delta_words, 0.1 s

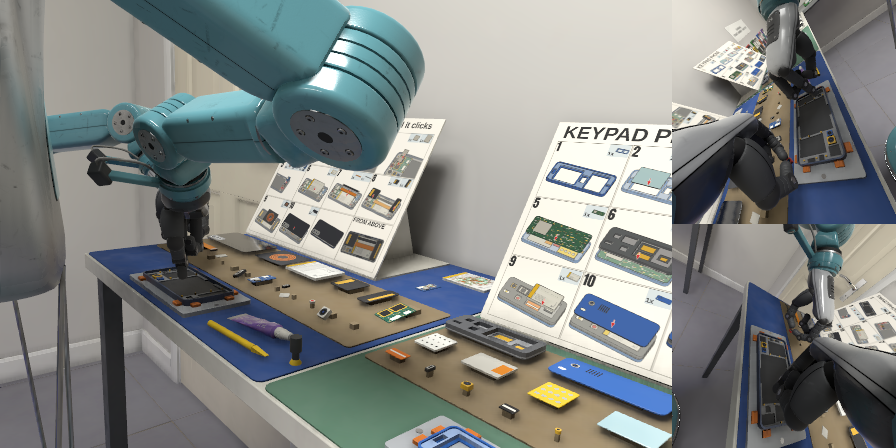R -204 212 715, 0 100 0, -6 0 100, 0, tips 21 44 80, 17 47 124, 6 44 74. L -240 211 849, 2 100 0, -92 2 39, 0, tips 17 -36 106, 19 -54 108, 6 -44 69. Base. Camera 252, 1 19 98, 100 -4 0

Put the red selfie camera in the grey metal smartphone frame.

R right 0t500501501i500501501m500500500 L left 5 near 10 cw 9t500498499i500502499m500500501 B500500500
